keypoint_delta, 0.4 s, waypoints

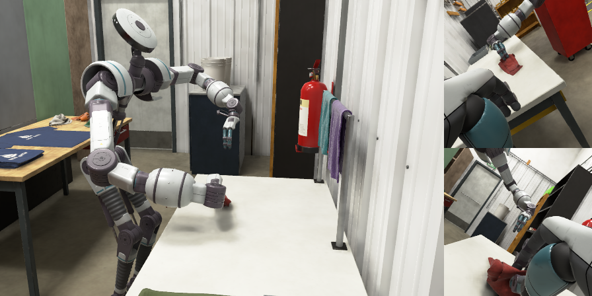R -31 651 1630, 5 75 66, 5 -66 75, 2, tips 22 50 151, 29 73 154, 5 72 155. L 37 579 2219, -3 98 -17, 13 17 98, 76, tips 21 -10 153, 30 -106 155, 6 -106 154. Base. Camera 1502, 0 26 97, 100 0 0

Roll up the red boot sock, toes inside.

R500500492499507487499516482t503527488i500478491m501489495 L500500500500501505499499496t500500500i500500500m500501500 B500500500
